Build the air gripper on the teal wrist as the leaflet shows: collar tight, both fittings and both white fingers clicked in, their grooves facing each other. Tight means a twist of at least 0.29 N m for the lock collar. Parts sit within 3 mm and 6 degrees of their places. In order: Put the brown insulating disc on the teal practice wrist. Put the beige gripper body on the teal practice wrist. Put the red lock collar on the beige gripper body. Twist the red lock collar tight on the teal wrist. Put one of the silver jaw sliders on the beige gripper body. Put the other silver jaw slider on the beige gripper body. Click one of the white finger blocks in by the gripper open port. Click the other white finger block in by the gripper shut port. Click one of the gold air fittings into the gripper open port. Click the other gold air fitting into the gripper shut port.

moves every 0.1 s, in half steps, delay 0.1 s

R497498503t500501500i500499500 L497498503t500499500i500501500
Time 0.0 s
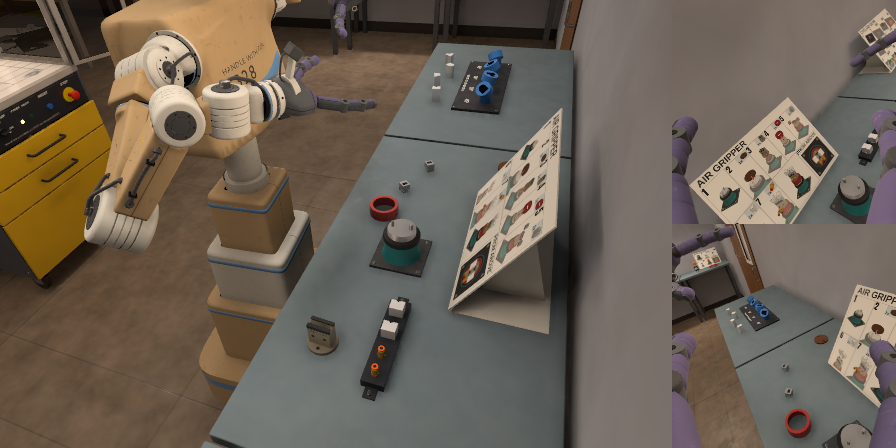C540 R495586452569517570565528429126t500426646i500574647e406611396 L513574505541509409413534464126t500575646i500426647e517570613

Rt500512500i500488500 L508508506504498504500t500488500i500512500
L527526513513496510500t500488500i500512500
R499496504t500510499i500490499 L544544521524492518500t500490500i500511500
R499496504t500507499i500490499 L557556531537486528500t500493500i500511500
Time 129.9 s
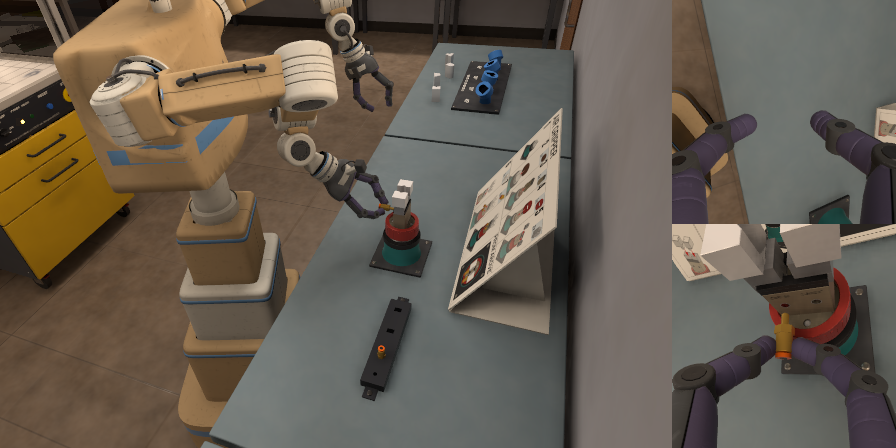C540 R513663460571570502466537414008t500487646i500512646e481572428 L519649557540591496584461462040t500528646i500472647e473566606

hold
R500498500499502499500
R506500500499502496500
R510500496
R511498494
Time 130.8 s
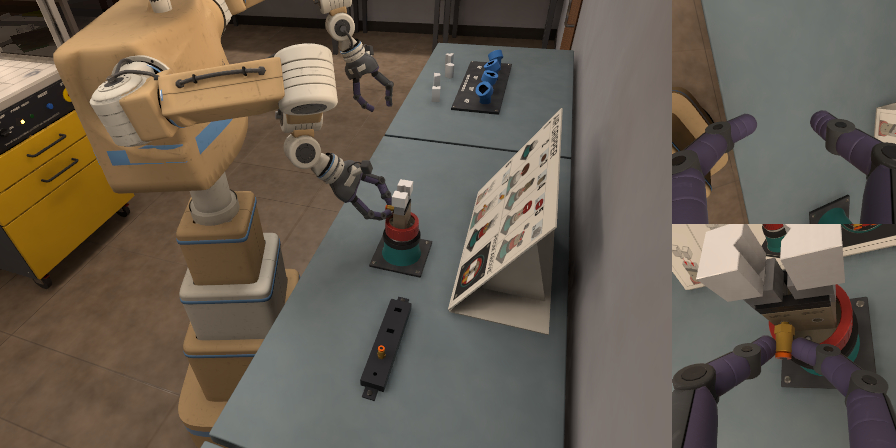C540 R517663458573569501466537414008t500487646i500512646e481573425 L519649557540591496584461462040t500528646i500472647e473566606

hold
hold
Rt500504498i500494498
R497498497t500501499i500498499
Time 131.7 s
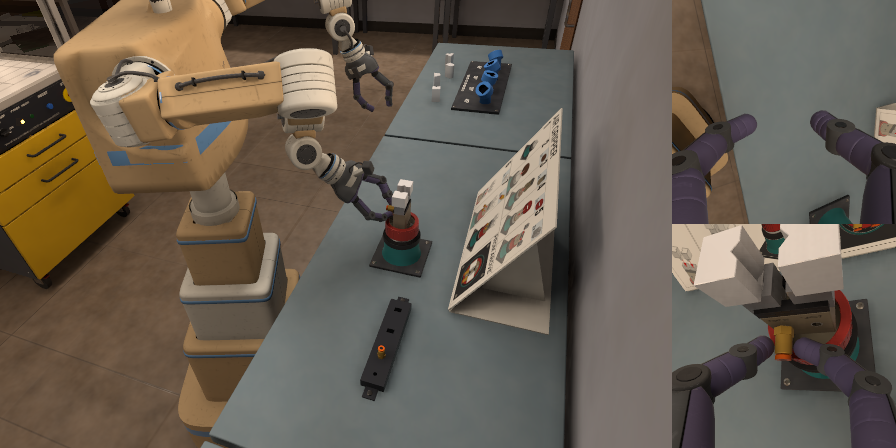C540 R517663458573569501466537414014t500484645i500515646e481574424 L519649557540591496584461462040t500528646i500472647e473566606

R484496504t500499500i500501500
R475496508
R469496511t500499501i500501500
R472496511e500496542
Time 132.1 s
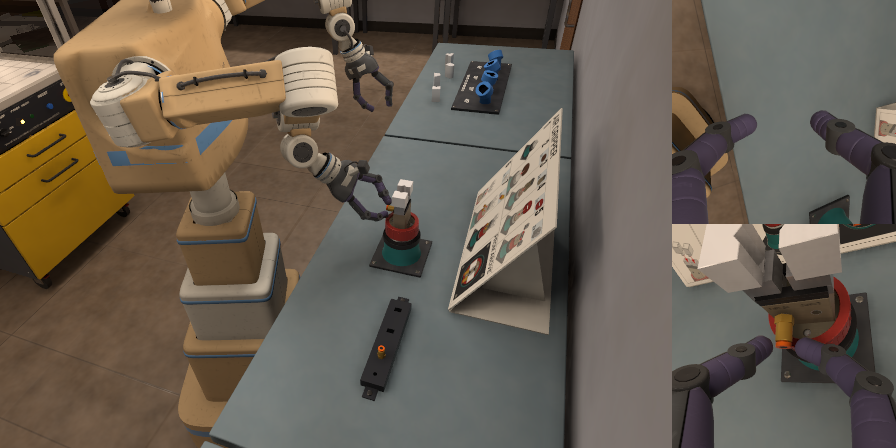C540 R513663459573569502466537414016t500483645i500516646e481574428 L519649557540591496584461462040t500528646i500472647e473566606

R479496507
hold
hold
hold
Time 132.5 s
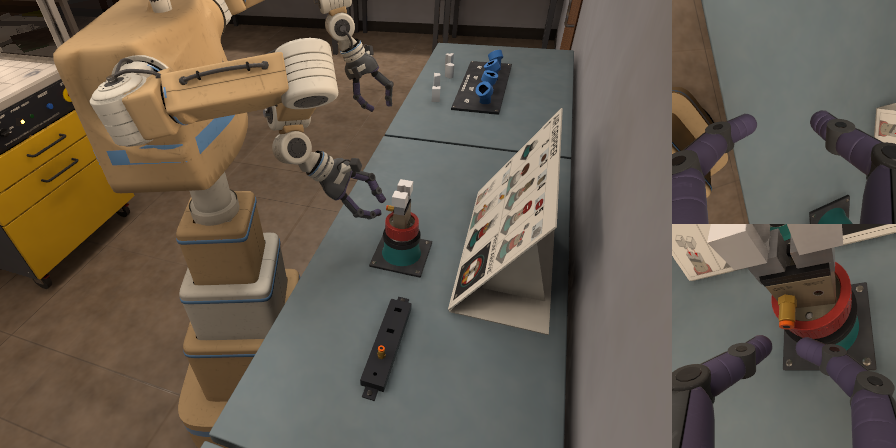C540 R511662461573569501466537414017t500483646i500517646e481573433 L519649557540591496584461462040t500528646i500472647e473566606

hold
Rt500505500i500496500
hold
Rt500505500i500496500
Rt500505500i500495500
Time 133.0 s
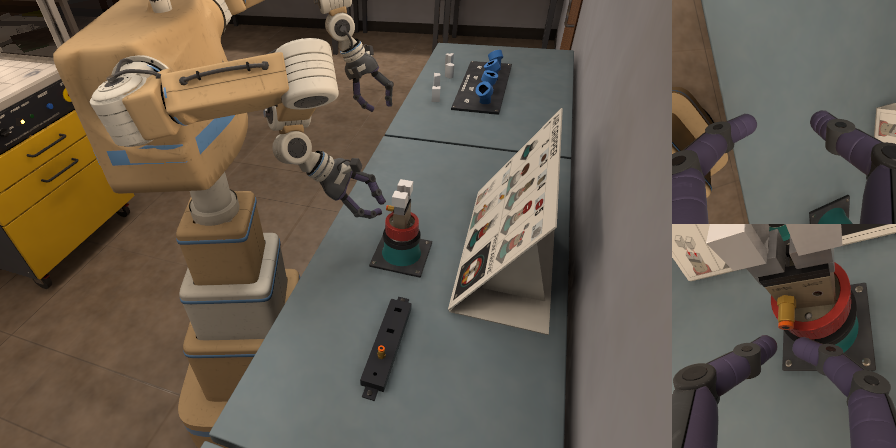C540 R511662461573569501466537414009t500488646i500513646e481574433 L519649557540591496584461462040t500528646i500472647e473566606

Rt500505500
Rt500505500i500495500
Rt500504500i500495500
Ri500495500
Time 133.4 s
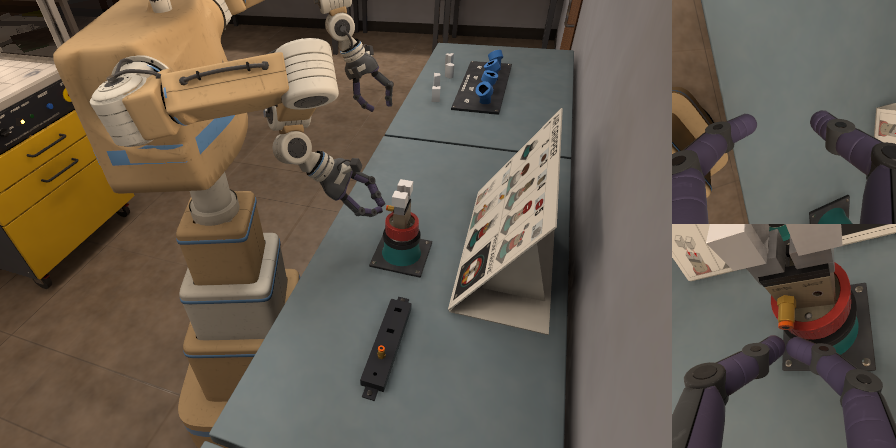C540 R511662461573569501466537414000t500494646i500508647e481574433 L519649557540591496584461462040t500528646i500472647e473566606

R499498499t500504498i500495498
R504498496t500509496i500489495
R511498492t500505498i500494497
R514498492i500495498
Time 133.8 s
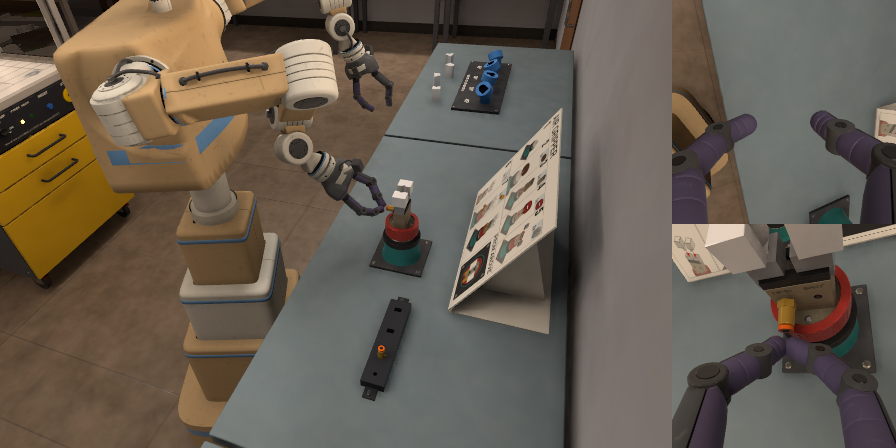C540 R512663460573569501466537414000t500495646i500507647e481574432 L519649557540591496584461462040t500528646i500472647e473566606

R513500493
R516500493t500515492i500479489
R520500492t500526484i500464475
R518500490t500534475i500454461
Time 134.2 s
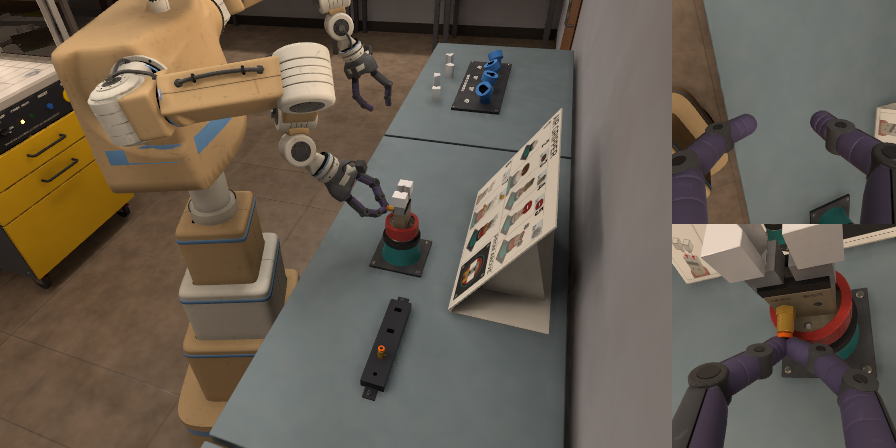C540 R514663460572569502466537414000t500496645i500507645e481573427 L518649557541591496584461462040t500528646i500472647e473566606

R518498490i500455463
Rt500532476
hold
R514498492t500531477i500456464
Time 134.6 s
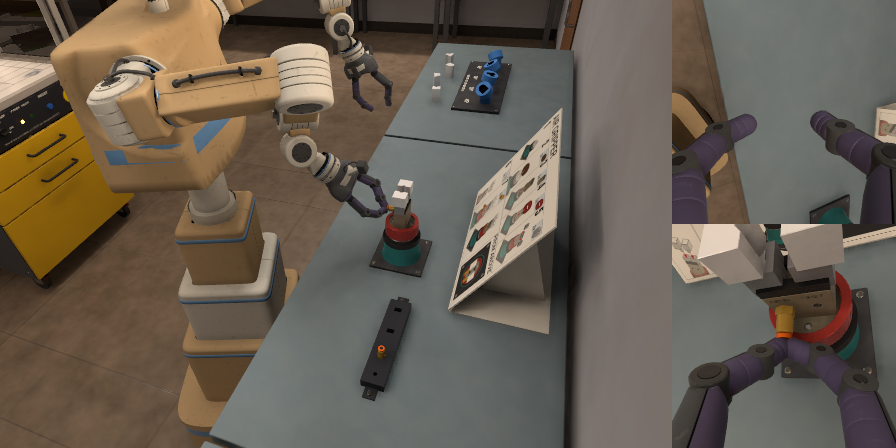C540 R514663460572570502466537414000t500497645i500506645e481573426 L518649557541591496584461462040t500528646i500472647e473566606

R501496496t500521486i500466477
R486494503t500500496i500491494
R465494513t500485501i500511501e496490566
R445492513504504501500t500484502i500514502e490476592
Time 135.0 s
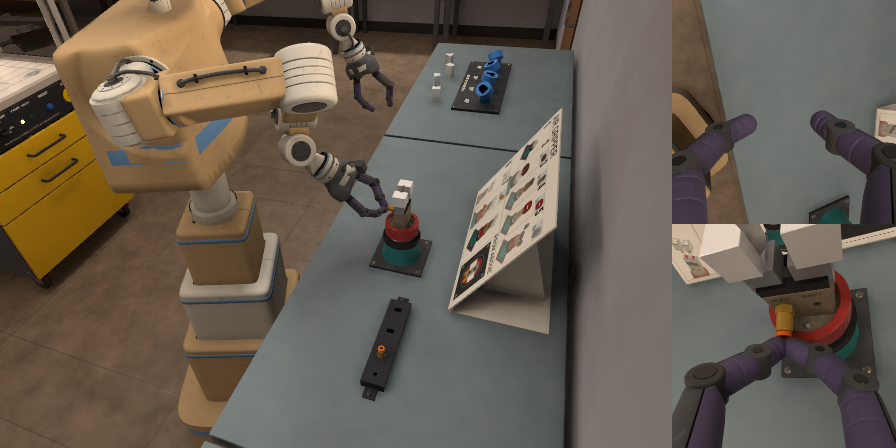C540 R512663460572569502466538414000t500491644i500506644e481573433 L520650557540592496584461462040t500528646i500472647e473566606

R448484479518520507500t500488502e491460531
R463480435534538517500e499464411
R480486401548554526500i500503500
R490492391554566531500
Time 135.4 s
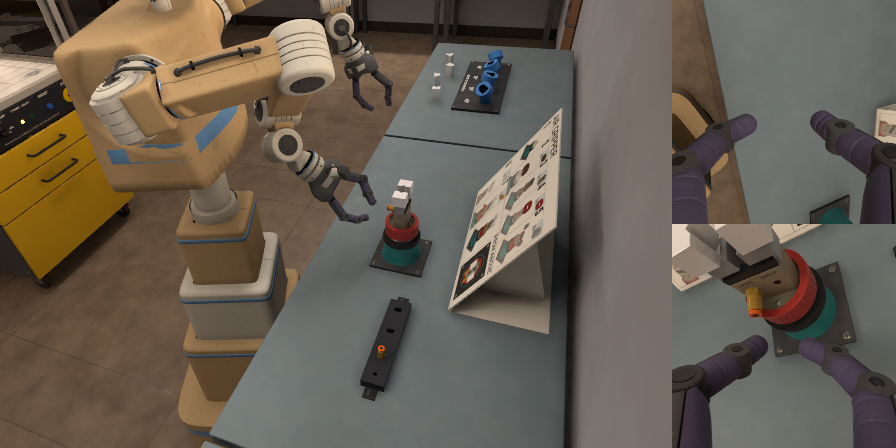C540 R504660453567574501448547429023t500480646i500519647e480567432 L519649558541591495584461462040t500528646i500472647e473566606

R494494398554572531500e437510292
R496494408549576527500
R497498409547582518500e427524373
R499500411542584511500e431524402
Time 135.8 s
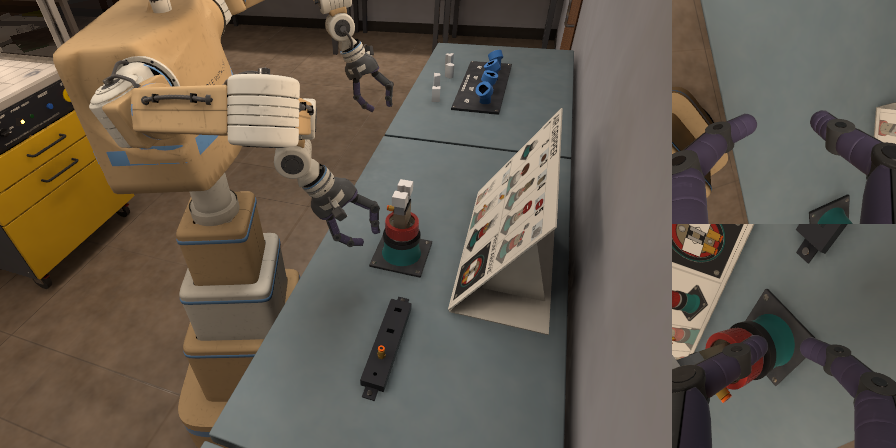C540 R503660432551586500415550485024t500480646i500520647e470567392 L519649557540591496584461462040t500528646i500472647e473566606

R499506411541586504500e435528421
R502506411541586496500e434528431
R500510412542582486500e415546426
R497512412544578479500e397556425
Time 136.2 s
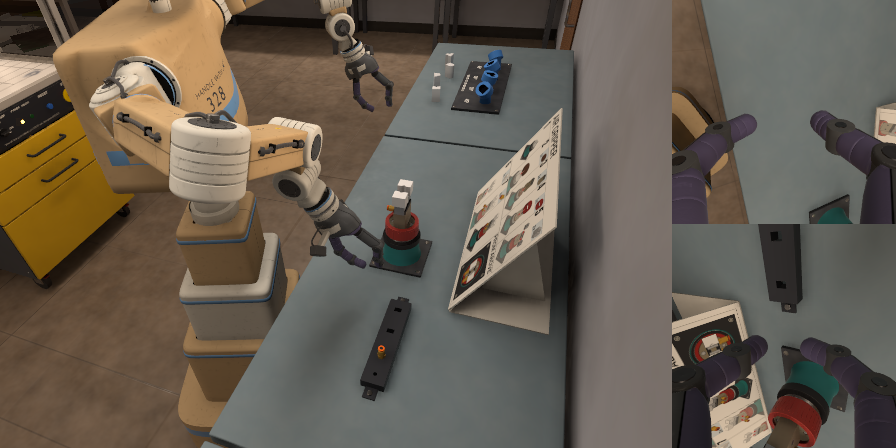C540 R504662413549587496427544552024t500480646i500520647e455573373 L519649557540591496584461462040t500528646i500472647e473566606

R497516412548576472500
R497518409551572466500
R497528407555564465500
R500536404557556463500
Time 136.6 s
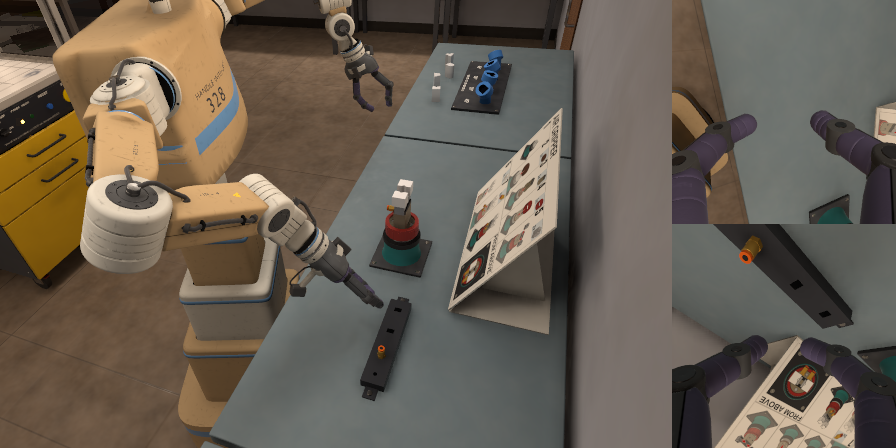C540 R504666394563577495475526593024t500480646i500520647e430584359 L519649557540591496584461462040t500528646i500472647e473566606

R502544425542540469500
R499550456528524480500
R499534487513510490500
R499512501504502496500
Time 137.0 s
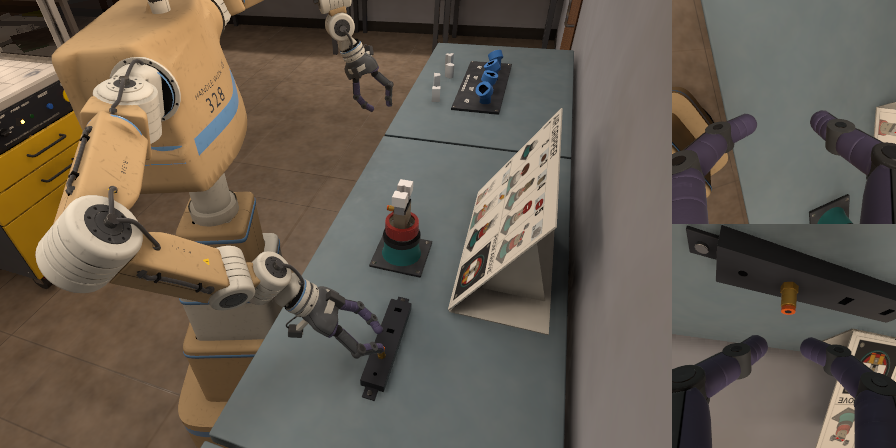C540 R504676380574567497503501600024t500480646i500520647e419589357 L519649557540591496584461462040t500528646i500472647e473566606

hold
hold
hold
hold
R501498504
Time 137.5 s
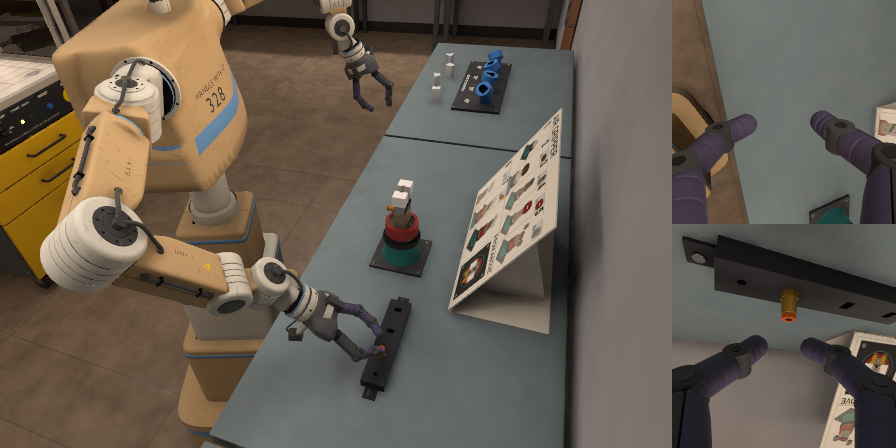C540 R504677381575566497503500600024t500480646i500520647e420590357 L519649557540591496584461462040t500528646i500472647e473566606

R503496506
R501496507
hold
hold
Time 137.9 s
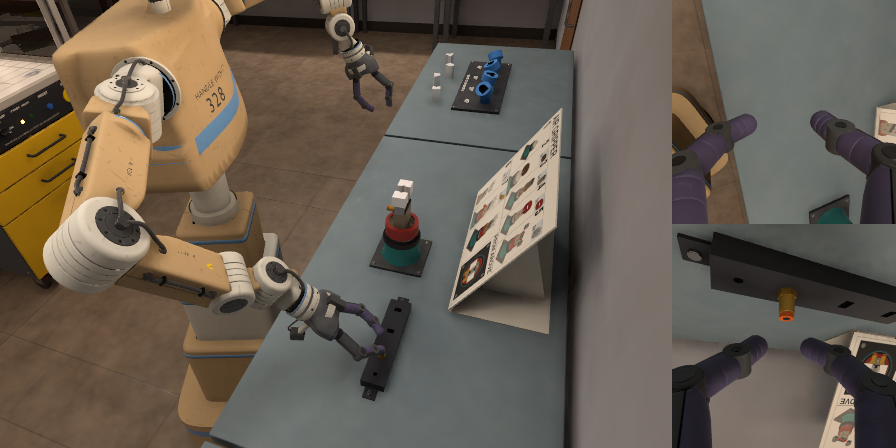C540 R505677381575566497503500600024t500480646i500520647e420590357 L519649557540591496584461462040t500528646i500472647e473566606

hold
R500514503501500499500
R501530501e521522507
R501534501e518524507
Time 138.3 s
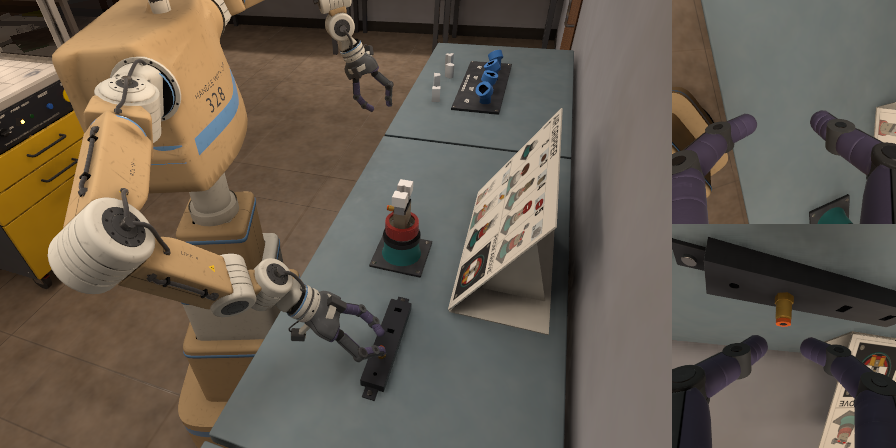C540 R506680381576566498503500600024t500480646i500520647e423592358 L519649557540591496584461462040t500528646i500472647e473566606

R499528501e516524507
R499516501
hold
hold
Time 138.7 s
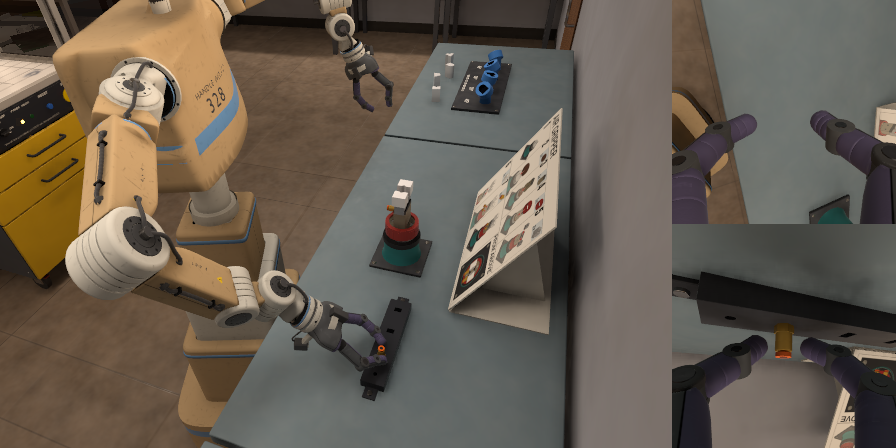C540 R506685381576565498503500600024t500480646i500520647e424595359 L519649557540591496584461462040t500528646i500472647e473566606

hold
hold
hold
R497496500
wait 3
Rt500505500i500495500
hold
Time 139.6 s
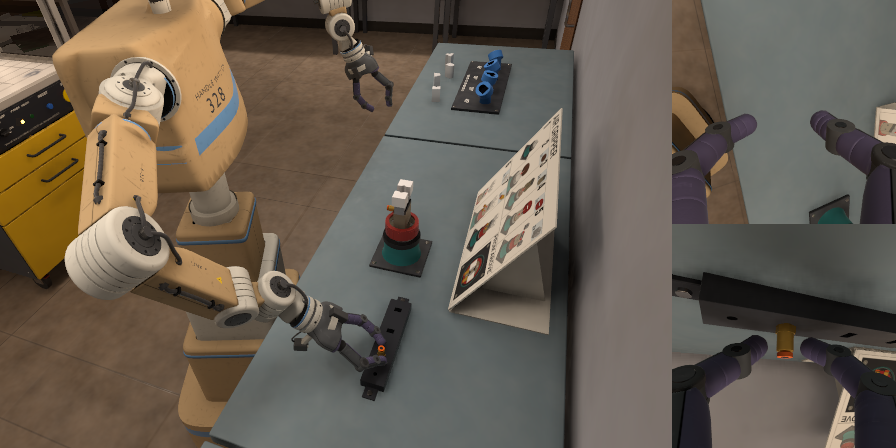C540 R506685381576565498503500600024t500480646i500520647e424595359 L519649557540591496584461462040t500528646i500472647e473566606

Rt500505500i500495500
Rt500505500i500495500
Rt500505500i500495500
Rt500505500i500495500
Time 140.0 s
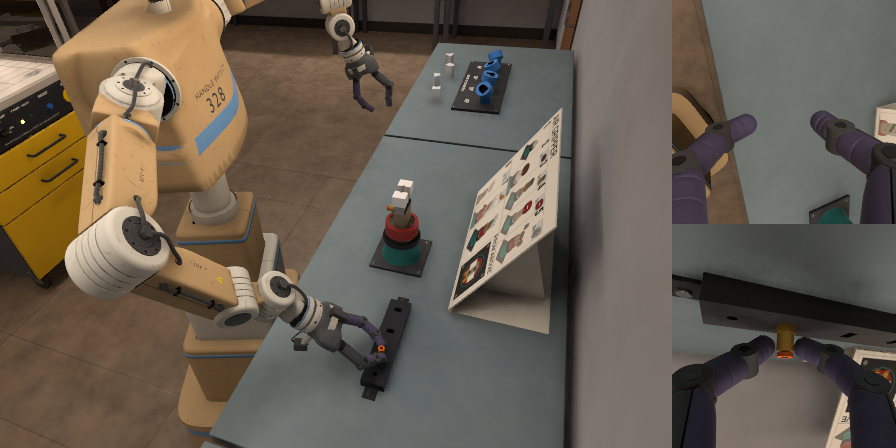C540 R506685381576565498503500600011t500486646i500514647e424595359 L519649557540591496584461462040t500528646i500472647e473566606

Rt500502499i500496498
Rt500505497i500491496
R497488503t500506497i500490495
R497472503t500507497i500490496
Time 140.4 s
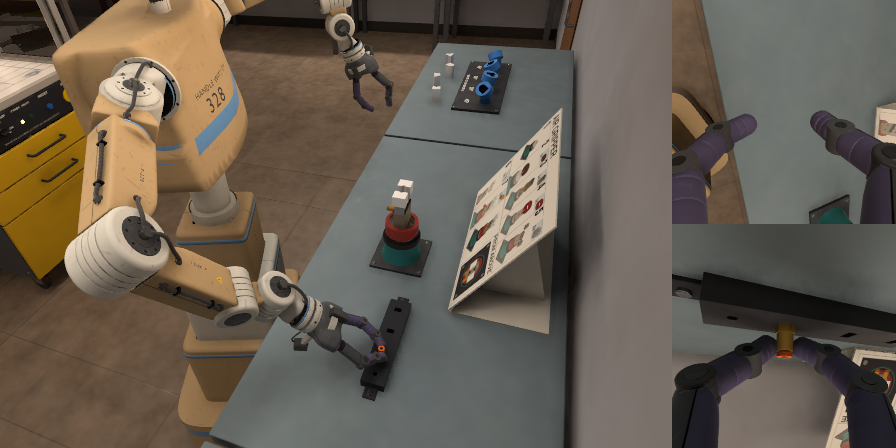C540 R506684381576565498503500600009t500487646i500513647e424595359 L519649557540591496584461462040t500528646i500472647e473566606

R496458510493492499500
R496448524482480499500
R496446544467466499500
R496452564458458500500
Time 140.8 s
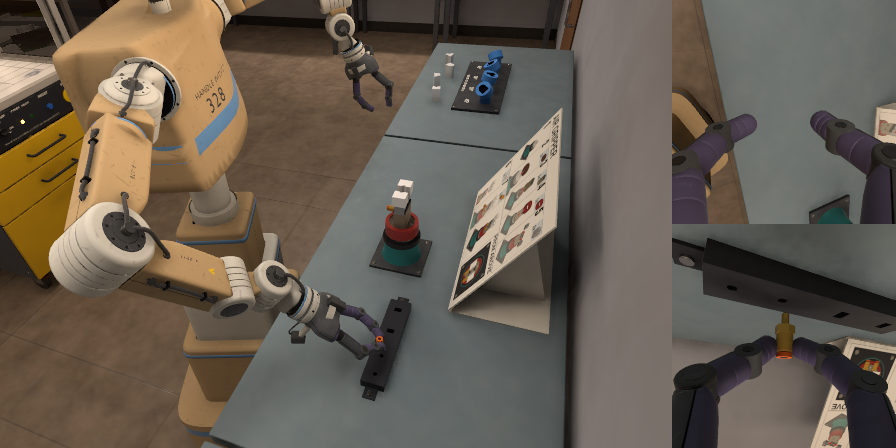C540 R505677383576565499497505600008t500488646i500512646e420592357 L519649557540591496584461462040t500528646i500472647e473566606

R494462576452452497500
R496472575451450496500
R496476572451450496500
R494480571451450496500
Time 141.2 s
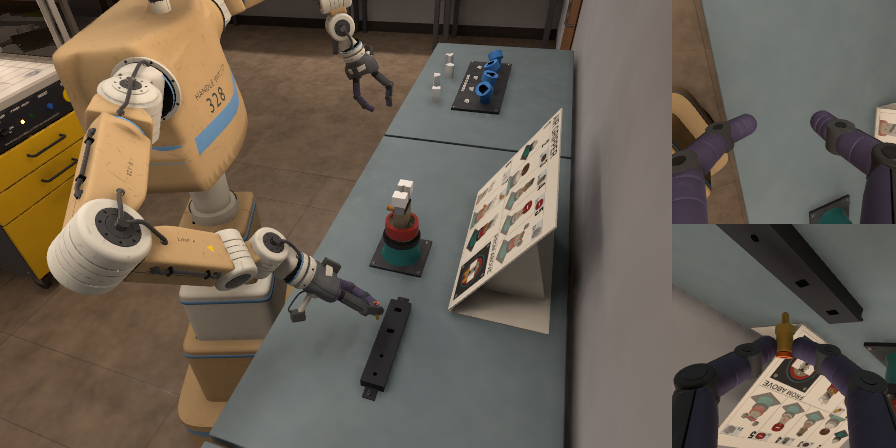C540 R505669399577564503462541583008t500488646i500512646e422592358 L519649557540591496584461462040t500528646i500472647e473566606

R494482571449450494500
R494484568449450494500
R494486568448450493500
R496488566449450491500e547518518
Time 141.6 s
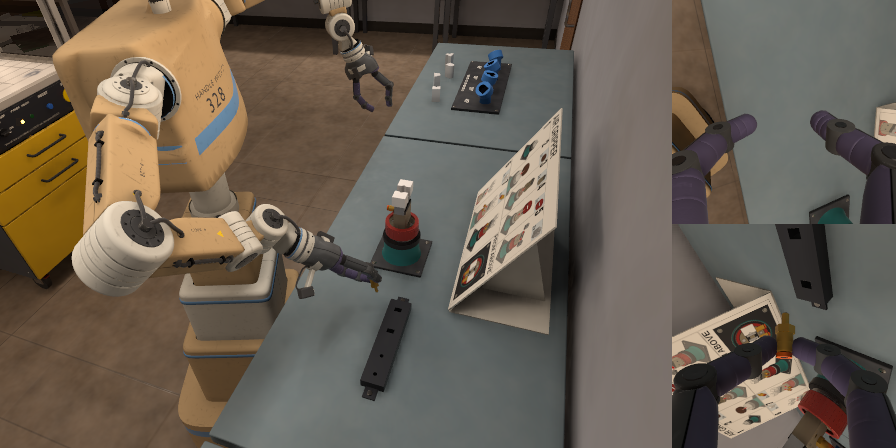C540 R504666413577563507441567545008t500488646i500512646e429595360 L519649557540591496584461462040t500528646i500472647e473566606

R497488568449450491500
R497488568449452491500
R496490569449452489500
R496490572449452489500
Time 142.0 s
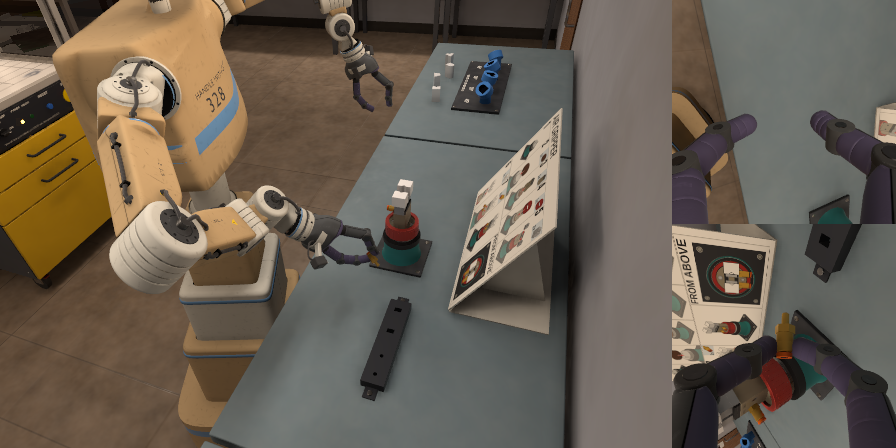C540 R504664425577563511437578502008t500488646i500512646e436598363 L519649557540591496584461462040t500528646i500472647e473566606

R498492575449452489500
R500492579449452486500e556542551
R503492582452454486500e559544559
R507492581453458487500e559536565
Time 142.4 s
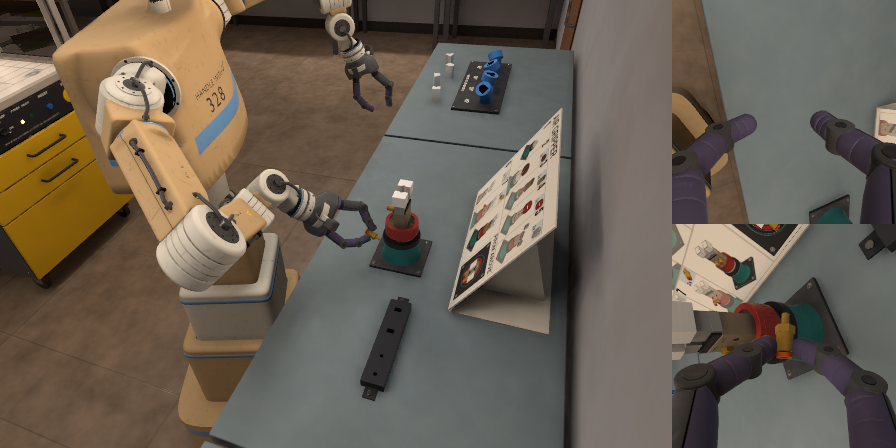C540 R504663443578561517454572448008t500488646i500512646e450609375 L519649557540591496584461462040t500528646i500472647e473566606

R515492566466468489500e540516542
R524492535480482491500e511494509
R524496504490492496500e494486486
R511500492
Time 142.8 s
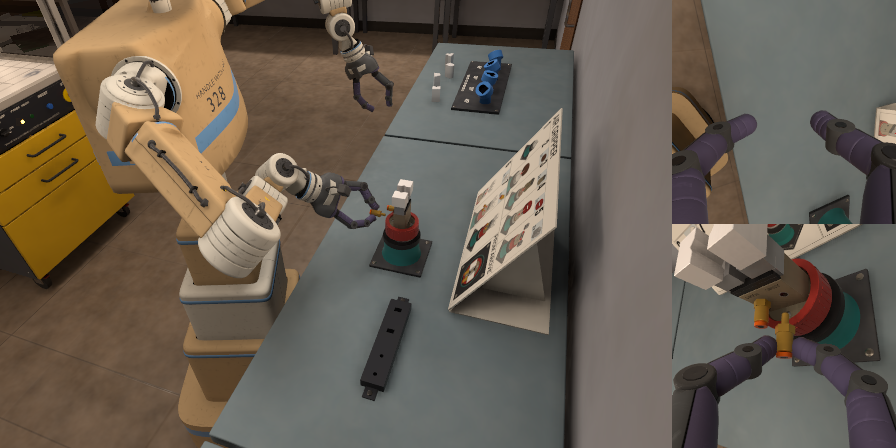C540 R509661454578559519471561427008t500488646i500512646e455609379 L519649557540591496584461462040t500528646i500472647e473566606

hold
hold
hold
hold
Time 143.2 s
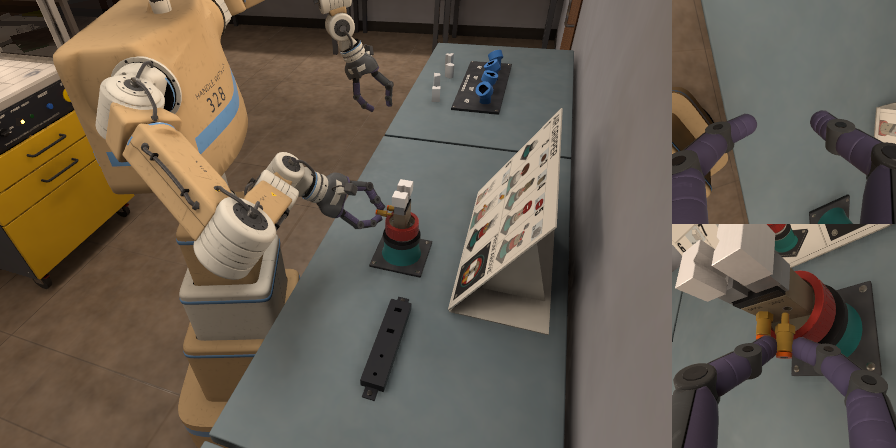C540 R510662454578560519471561426008t500488646i500512646e454609379 L519649557540591496584461462040t500528646i500472647e473566606

hold
R500502500500502500500
R503506500
R507506501499502499500
R510504499499502499500
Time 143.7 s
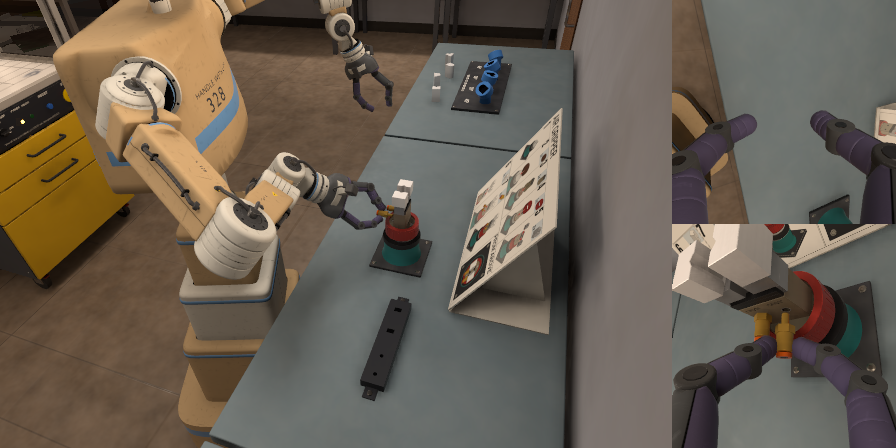C540 R511662453578560518471561426008t500488646i500512646e454609379 L519649557540591496584461462040t500528646i500472647e473566606

R513500496
R510498493
R504500496
hold
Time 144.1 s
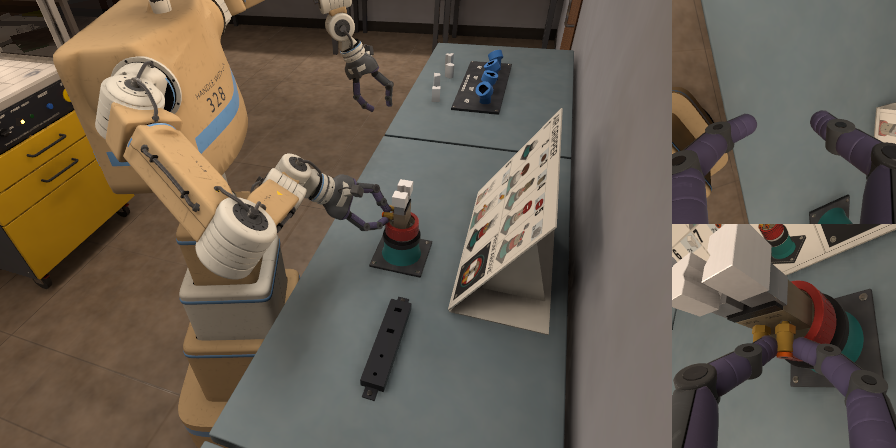C540 R514663452579559517470560426008t500488646i500513646e454609379 L519649557540591496584461462040t500528646i500472647e473566606

hold
Rt500505498i500493497
Rt500502499i500497499
Rt500499500i500501500
Rt500497500i500503500
